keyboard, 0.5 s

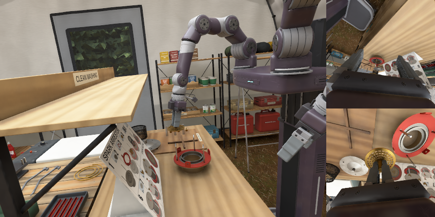R 31 314 936, -19 98 -7, 39 1 -92, 13. L 320 253 464, -26 87 41, -84 1 -54, 94. Base. Camera 1271, -2 23 97, 99 10 0

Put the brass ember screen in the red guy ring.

R> d45 s101 q13 x12
